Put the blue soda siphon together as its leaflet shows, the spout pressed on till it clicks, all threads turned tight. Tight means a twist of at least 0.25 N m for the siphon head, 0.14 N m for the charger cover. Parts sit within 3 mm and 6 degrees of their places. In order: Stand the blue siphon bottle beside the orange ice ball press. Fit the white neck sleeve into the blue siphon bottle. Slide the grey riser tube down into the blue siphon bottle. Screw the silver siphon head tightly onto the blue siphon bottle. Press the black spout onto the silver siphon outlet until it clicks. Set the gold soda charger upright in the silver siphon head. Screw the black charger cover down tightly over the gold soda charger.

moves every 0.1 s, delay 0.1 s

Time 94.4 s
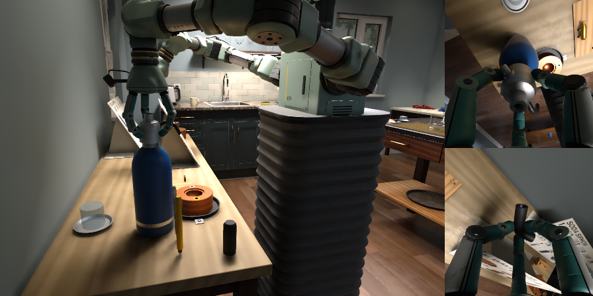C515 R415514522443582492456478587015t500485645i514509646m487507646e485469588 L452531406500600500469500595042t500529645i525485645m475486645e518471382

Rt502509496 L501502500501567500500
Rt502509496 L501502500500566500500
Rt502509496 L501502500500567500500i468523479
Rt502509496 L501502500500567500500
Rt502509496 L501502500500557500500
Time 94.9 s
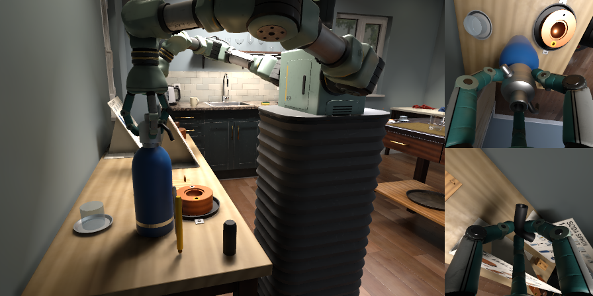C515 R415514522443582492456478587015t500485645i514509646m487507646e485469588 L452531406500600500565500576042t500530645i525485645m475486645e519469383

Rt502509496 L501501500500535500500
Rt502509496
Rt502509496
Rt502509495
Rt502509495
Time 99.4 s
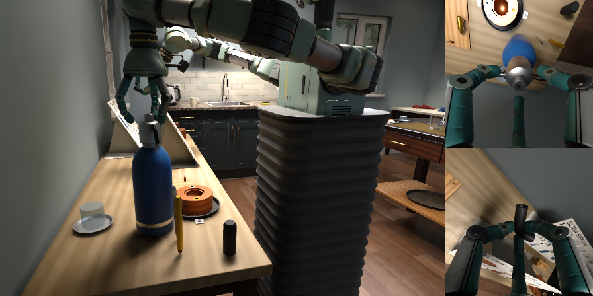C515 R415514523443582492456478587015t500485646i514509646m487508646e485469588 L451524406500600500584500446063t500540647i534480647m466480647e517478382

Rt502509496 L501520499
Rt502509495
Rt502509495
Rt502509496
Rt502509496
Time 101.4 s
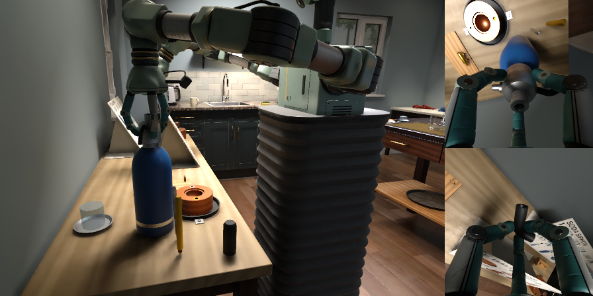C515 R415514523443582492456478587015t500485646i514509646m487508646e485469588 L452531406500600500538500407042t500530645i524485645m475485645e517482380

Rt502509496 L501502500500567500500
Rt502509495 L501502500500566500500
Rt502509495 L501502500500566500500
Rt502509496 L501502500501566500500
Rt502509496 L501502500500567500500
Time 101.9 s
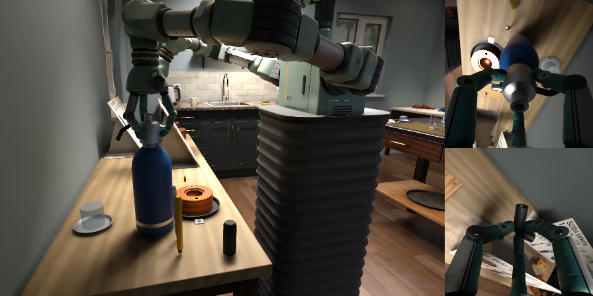C515 R415514522443582492456478587015t500485645i514509646m487508646e485469588 L452531406500600500442500419042t500530645i524485645m475485645e518477381

Rt502509496 L501502500500567500500
Rt502509496 L501502500500567501500
Rt502509496 L501502500500566500500
Rt502509496 L501502501500566500500
Rt502509496 L501502501500566500500
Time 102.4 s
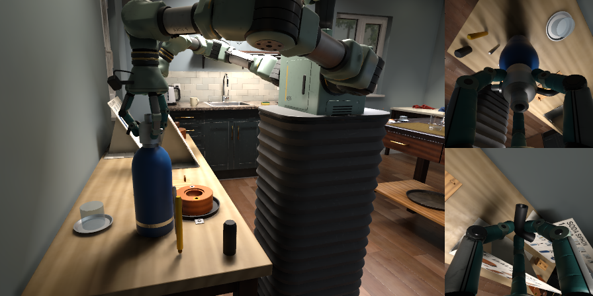C515 R415514522443582492456478587015t500485646i514509646m487508646e485469588 L452531406500600500400500507042t500530645i524485645m475485645e518474381

Rt502509496 L501502501501567500500
Rt502509496 L501502501501567500500
Rt502509495 L501502501500567500500
Rt502509495 L502502501500566501500
Rt502509496 L502502501500566501500
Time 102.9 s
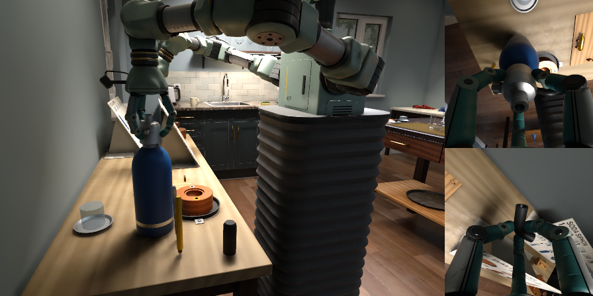C515 R415514522443582492456478587015t500485645i514509646m487508646e485469588 L451532406500600500454500589042t500530645i524485645m475485645e518472382

Rt502509496 L502502501501566500500
Rt502509496 L502502501500567500500
Rt502509496 L502502501500567500500
Rt502509496 L502502501500567500500
Rt502509496 L502502501500566500500
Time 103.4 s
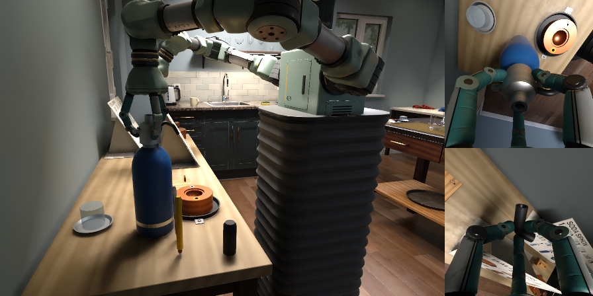C515 R415514522443582492456478587015t500485645i514509646m487508646e485469588 L451532406500600500551500586042t500530645i524485645m475485645e519469382

Rt502509496 L502502500500556500500
Rt502509496 L502501500500535500500
Rt502509496
Rt502509496
Rt502509495
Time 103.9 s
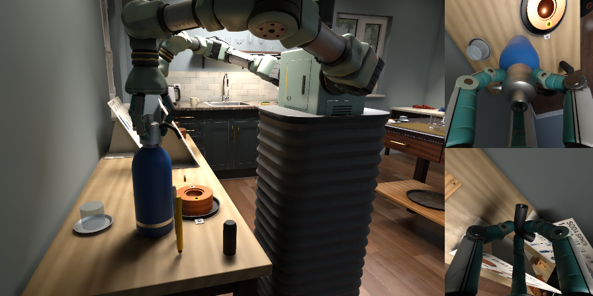C515 R415514523443582492456478587015t500485646i514509646m487508646e485469588 L451532406500600500591500541042t500530645i524485645m475485645e519468383

Rt502509495
Rt502509496 Lt500485495i481512491m520513491
Rt502509496 L502500500t500499500i498501500m502501500
Rt502509496 L502499500t500501500i501499500m499499500
Rt502509496 L502499500t500502500i502499500m498499500
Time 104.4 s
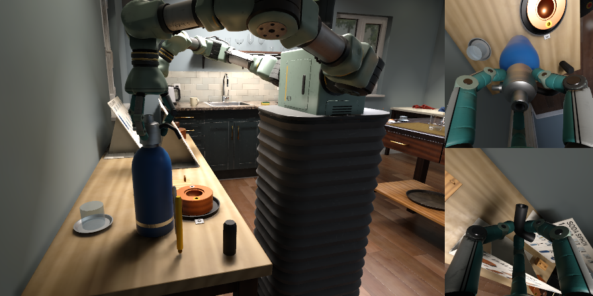C515 R415514523443582492456478587015t500485645i514509646m487508646e485469588 L451532406500600500591500541045t500531646i525485646m473484646e519468383

Rt502509496 L502492500t500503500i502499500m498499500
Rt502509496 L502479500t500506500i506497500m495497500
Rt502509496 L502468500t500506501i507496501m494497501
Rt502509496 L502465500i506497501
Rt502509496 L502473500500491500500t500502501
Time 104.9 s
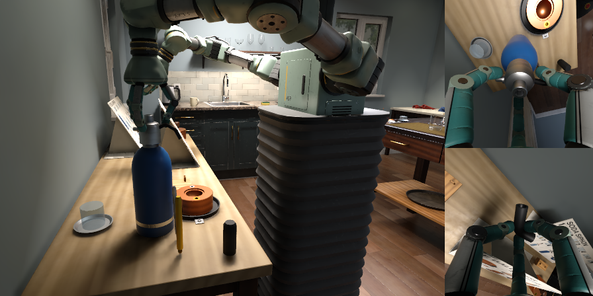C515 R415514522443582492456478587015t500485646i514509646m487508646e485469588 L451525406500600500591500541059t500538646i532481646m468481646e520465384

Rt502509496 L502484500500470499500t500501500
Rt502509495 L502494500500450499500t500501500m499500500
Rt502509495 L501498499500439499500i501500500e495508502
Rt502509496 L501500499500437500500
Rt502509496 L502500499500437500500
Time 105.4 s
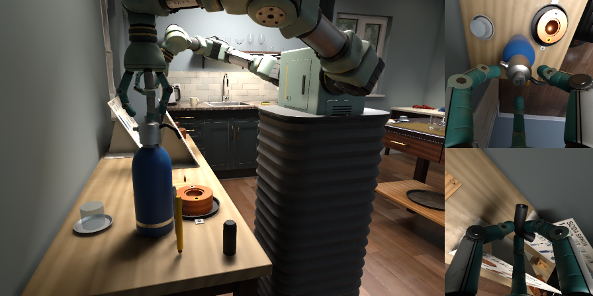C515 R415514523443582492456478587015t500485645i514509646m487508646e485469588 L451519406501600500553500585063t500540647i534480647m466480647e520462386

Rt502509496 L502499500500436500500
Rt502509496 L502498500500436500500
Rt502509496 L502498500500436500500
Rt502509496 L502499500500437500500
Rt502509496 L502499499500437500500
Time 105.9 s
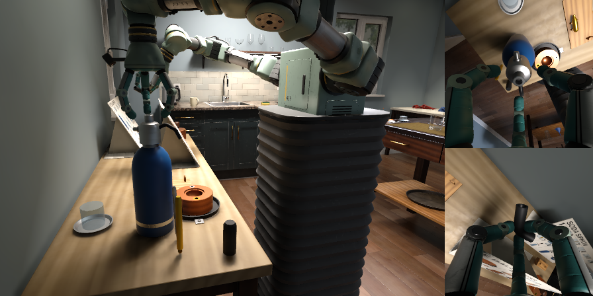C515 R415514522443582492456478587015t500485646i514509646m487508646e485469588 L451519406501600500460500592063t500540647i534480647m466480647e519464385

Rt502509496 L502500499500436500500
Rt502509496 L502499499500436500500
Rt502509495 L502499500500436499500
Rt502509495 L502498500500436499500
Rt502509496 L502499500499436499500
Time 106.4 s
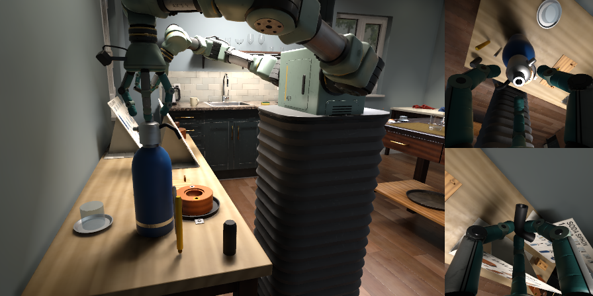C515 R415514522443582492456478587015t500485645i514509646m487508646e485469588 L451519406500600501402500518063t500540647i534480647m466480647e519466384

Rt502509496 L502499500499437500500
Rt502509496 L502500500499437500500
Rt502509496 L502499500500437500500
Rt502509496 L502499500500436499500
Rt502509496 L502498500500436500500e495511501
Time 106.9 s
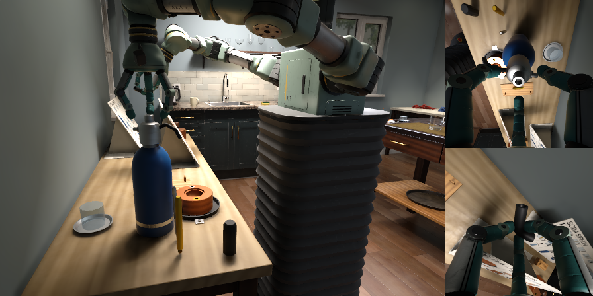C515 R415514522443582492456478587015t500485645i514509646m487508646e485469588 L452520406500600500430500429063t500540647i534480647m466480647e519468383

Rt502509496 L502499500500436499500
Rt502509496 L502501500500446500500
Rt502509496 L501504500500467500500
Rt502509496 L502511500500486500500
Rt502509495 L502521500
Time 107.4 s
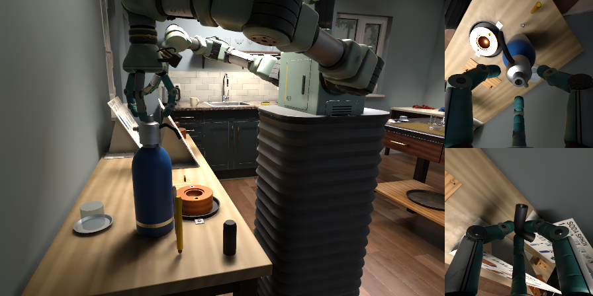C515 R415514522443582492456478587015t500485646i514509646m487508646e485469588 L451520406500600501500501400063t500540647i534480647m466480647e518472383

Rt502509495 L502528500
Rt502509496 L502528500
Rt502509496 L502520499
Rt502509496
Rt502509496 L502502500
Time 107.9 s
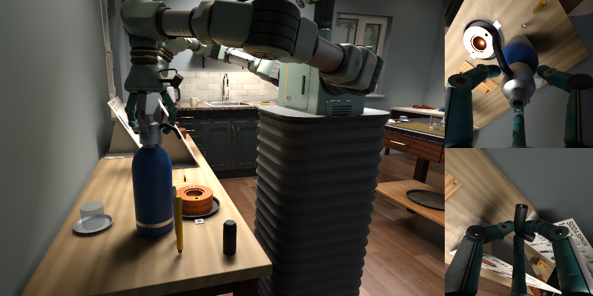C515 R415515522443582492456478587015t500485645i514509646m487508646e485469588 L452531406501600501501500400063t500540647i535480647m466480647e518478380

Rt502509496
Rt502509496
Rt502509496
Rt502509496 Lt500493500i494504500m507504500
Rt502509496 L501499501t500488500i490506500m510506500
Rt502509496 L501500501t500496500i497501500m503502500
Rt502509495 L501500502499501501500t500488497i485508495m515509495
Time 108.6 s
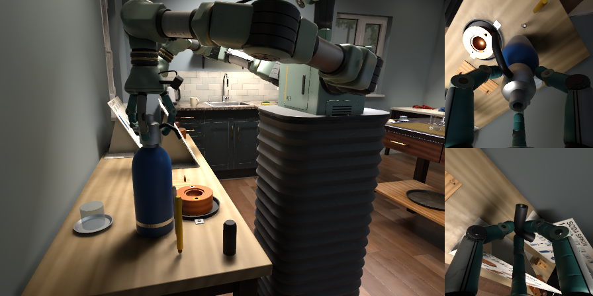C515 R415514522443582492456478587015t500485646i514509646m487508646e485469588 L452531406501600501501501400052t500533647i530483647m471483647e518479380

Rt502509495 L502501501t500478491i473516486m528516486
Rt502509496 L502503501t500469485i463521477m536521476
Rt502509496 L502505500i465520478m535520477
Rt502509496 L501508500i466519479m534519478
Rt502509496 L501510500500508500500t500471486
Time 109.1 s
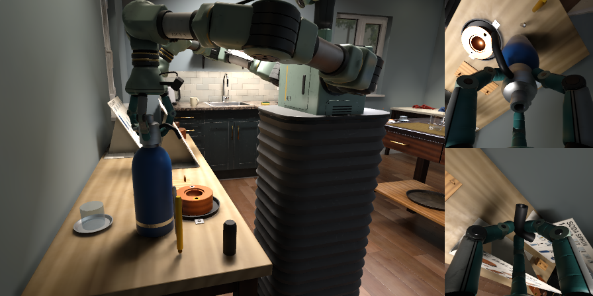C515 R415514522443582492456478587015t500485645i514509646m487508646e485469588 L452532406500600500500500400042t500530646i525486645m475486645e518479380

Rt502509496 L501510500500525499500m534520478
Rt502509496 L501510501500542499500
Rt502509496 L501511501500552499500
Rt502509496 L501511500500554499500
Rt502509496 L501512500500555499500
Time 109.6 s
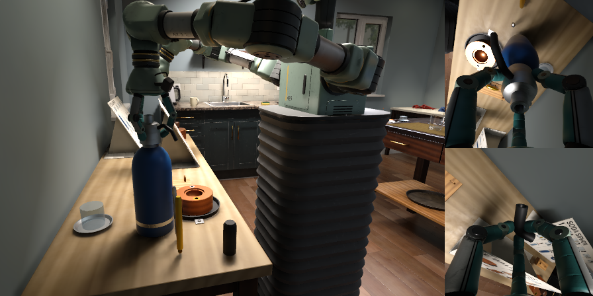C515 R415514522443582492456478587015t500485646i514509646m487508646e484469588 L452532406499600500461499408042t500530646i525485645m475486645e518478380

Rt502509496 L501511500500554499500
Rt502509495 L501511500500554499500
Rt502509495 L501511500500554499500
Rt502509496 L501511500500555499500
Rt502509496 L501511501500555499500
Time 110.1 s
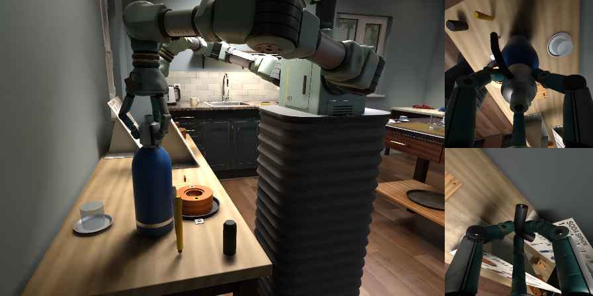C515 R415514522443582492456478587015t500485645i514509646m487508646e484469587 L452532406499600500406499465042t500529645i525485645m475485645e518476381

Rt502509496 L501511501500555499500
Rt502509496 L501511501500554499500
Rt502509496 L501510500500554500500
Rt502509496 L501510501500554500500
Rt502509496 L501509501500555500500
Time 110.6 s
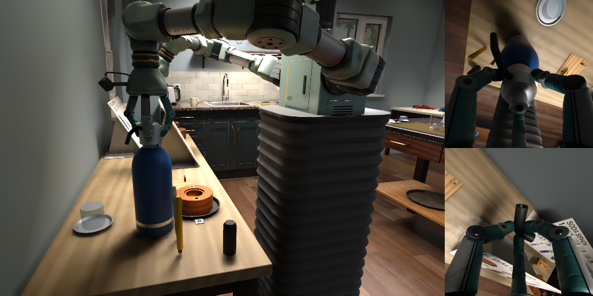C515 R415514522443582492456478587015t500485646i514509646m487508646e484469587 L452532406500600500411500545042t500529645i525485645m475485645e518473382

Rt502509496 L501509501500551499500
Rt502509496 L501509501500542499500
Rt502509496 L501509501500533499500
Rt502509495 L501509501500528500500
Rt502509495 L502509501500527500500
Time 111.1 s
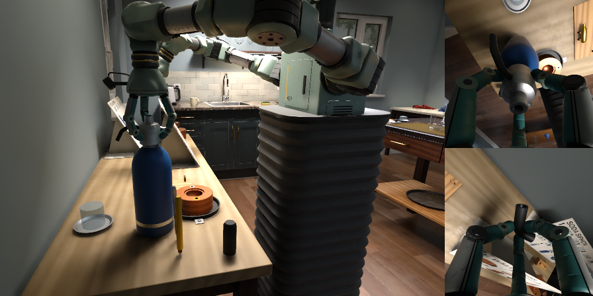C515 R415514522443582492456478587015t500485646i514509646m487508646e484469588 L451533406500600500460500592042t500529645i524484645m474485645e518472382

Rt502509496 L502509501500527500500
Rt502509496 L502509501500523499500
Rt502509496 L502509501500515499500
Rt502509496
Rt502509496
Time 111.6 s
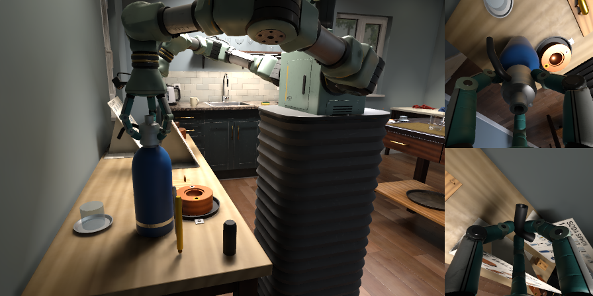C515 R415514523443582492456478587015t500485645i514509646m487508646e484469588 L451533406500600500494500600042t500528645i522482645m472487645e518471383

Rt502509496
Rt502509496
Rt502509496 L503509500500504500500
Rt502509496 L503509500500509500500
Rt502509495 L503509500501514500500
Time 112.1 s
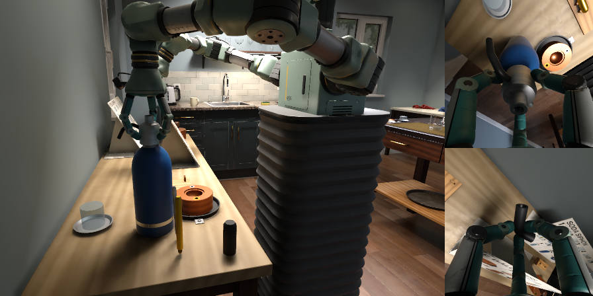C515 R415514523443582492456478587015t500485646i514509646m487508646e485469588 L451533406500600499496500600042t500528645i522482644m472487645e518471383

Rt502509495 L503509499501516499500
Rt502509496 L503509499500515499500
Rt502509496 L503509498500510500500
Rt502509496 L503509498
Rt502509496
